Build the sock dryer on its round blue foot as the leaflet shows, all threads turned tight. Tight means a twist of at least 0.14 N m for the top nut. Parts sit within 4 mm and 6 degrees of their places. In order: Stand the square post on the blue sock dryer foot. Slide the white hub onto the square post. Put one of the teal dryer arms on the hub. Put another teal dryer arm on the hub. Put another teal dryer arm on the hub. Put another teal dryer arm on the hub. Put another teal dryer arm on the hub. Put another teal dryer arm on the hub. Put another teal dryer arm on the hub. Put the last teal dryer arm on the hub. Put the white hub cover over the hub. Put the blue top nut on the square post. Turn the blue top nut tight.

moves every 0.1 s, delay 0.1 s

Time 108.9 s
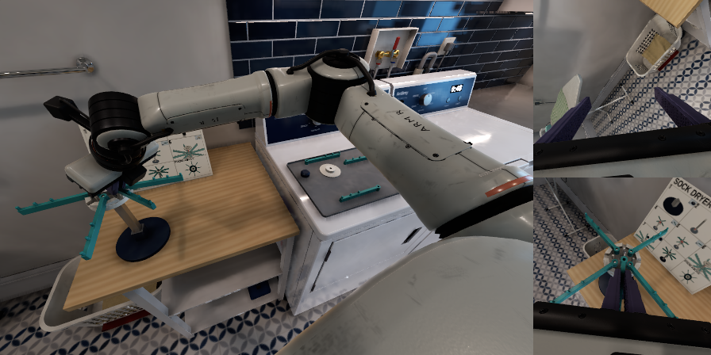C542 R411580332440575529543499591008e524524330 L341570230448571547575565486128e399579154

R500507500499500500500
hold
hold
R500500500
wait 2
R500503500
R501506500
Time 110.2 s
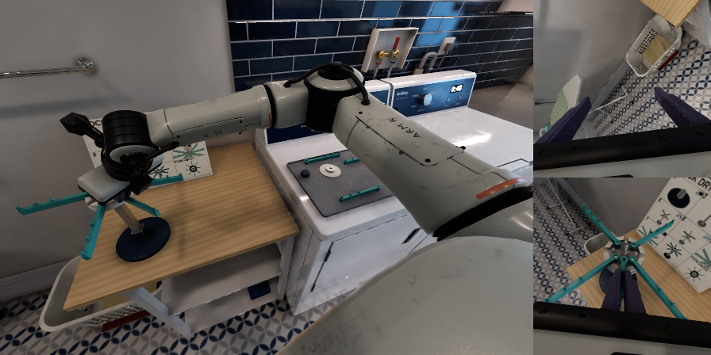C542 R411585332440575528543500591008e524527331 L341570230448571547575565486128e399579154

R500503500500500499514
R500506500
R500505500
hold
hold
hold
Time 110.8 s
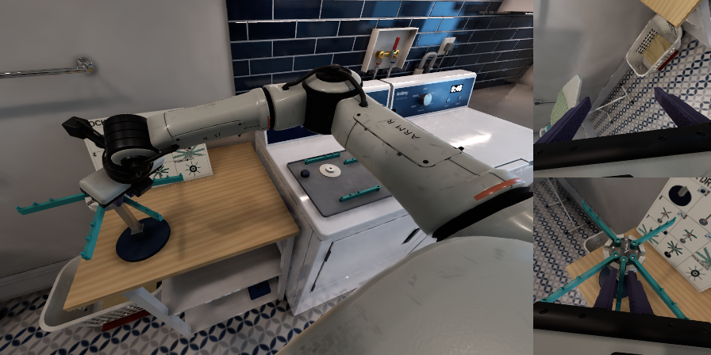C542 R411587332441576528543500591022e523528330 L341570230448571547575565486128e399579154

hold
hold
R500490500
R501478500500501500500
R506470504500503501500
R512470508500506500500e510481500
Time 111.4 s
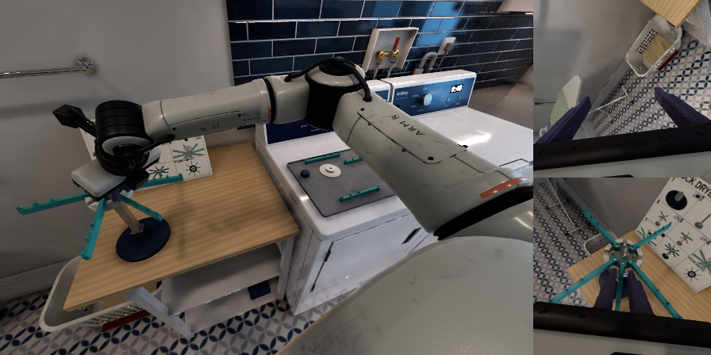C542 R412579333441575529544500590022e525524330 L341570230448571547575565486128e399579154

R526478519500514500500e514481501
R541489529500522500500e522486504
R552498535500527501500e525490505
R557503538501530500500
R559506539501531500500
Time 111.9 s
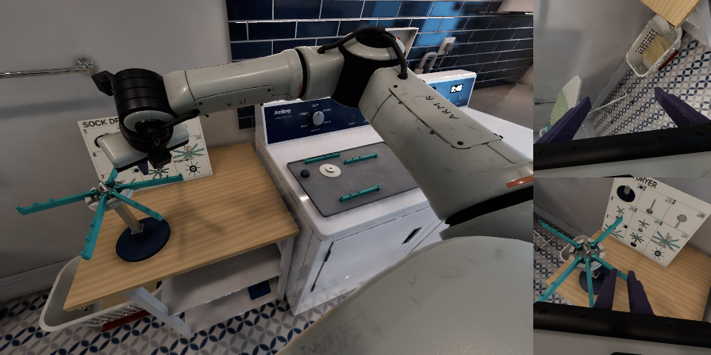C542 R435573348457575551577500564022e536517332 L341570230448571547575565486128e399579154

R560508538500531500500
R561509538500531500500
R561510537501531499500e515501502
R560513536501531499500e512503502
R560513536501531499500e513507503
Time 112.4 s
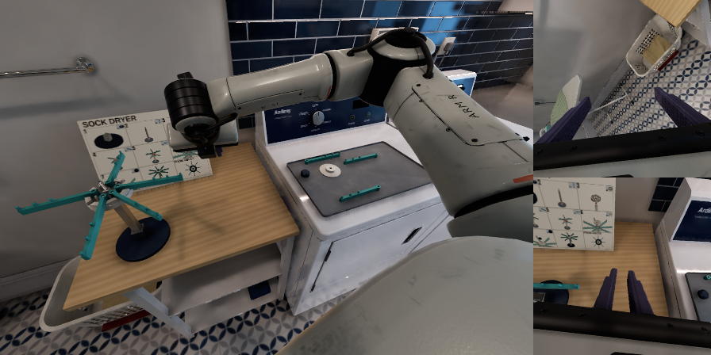C542 R465577367488574566599501517022e545518334 L341570230448571547575565486128e399578154

R560515535501531499500e512509503
R560516533501531499500e510508502
R559516532501530499500
R558518531501530499500
R558520530500530499500
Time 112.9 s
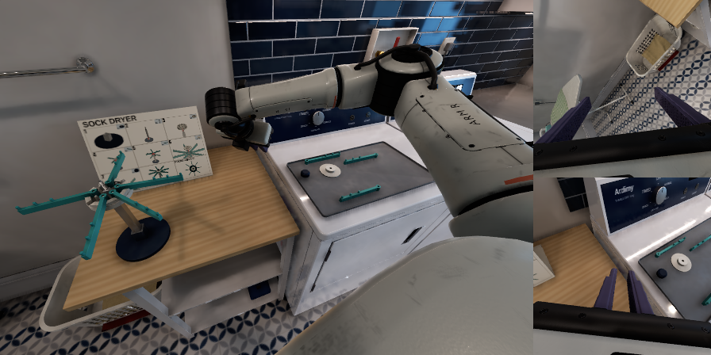C542 R501587388532573560589500454022e553524336 L341570230448571547575565486128e399578154

R557520530500529499500
R556521529501528500500
R555522528502528499500
R552522527501527499500
R546521524501524499500
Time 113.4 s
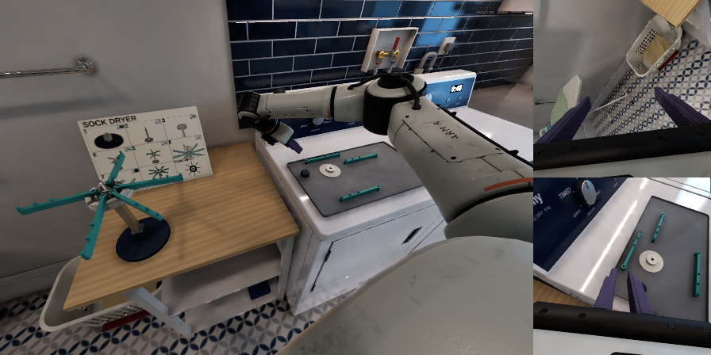C542 R529598402558572538555499416022e553532337 L341570230448571547575565486128e399578154

R533516518501518500500
R520510512501511500500
R509505506501504500500
hold
hold
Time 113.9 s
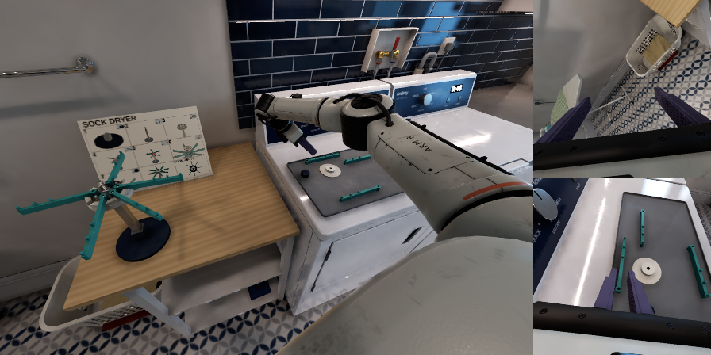C542 R543604409566572522532500405022e545540336 L341570230448571547575565486128e399578154

hold
R499499501500500500500
hold
R504502502
R512505504
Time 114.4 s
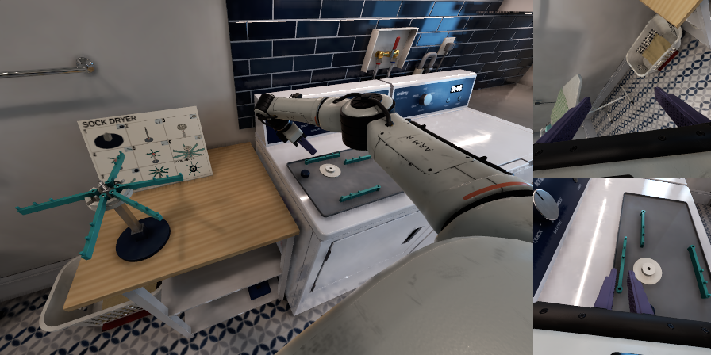C542 R544604409566572523533500405022e545540337 L341570230448571547575565486128e399578154

R518509506
R519514507
R514517505
R506518502
R501515501
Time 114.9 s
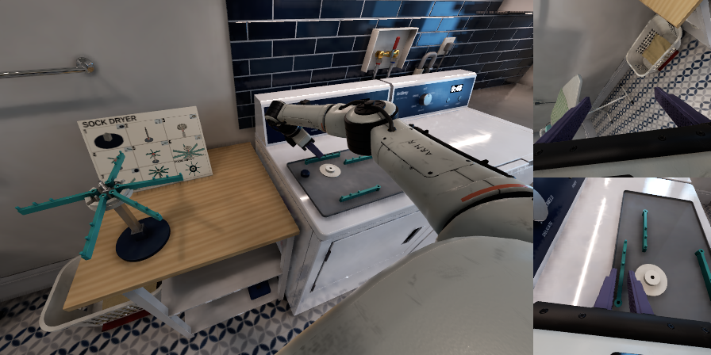C542 R551612412566572522532500405022e547544336 L341570230448571547575565486128e399578154

R499509500
R499504500
hold
hold
R500500500500500500478
hold
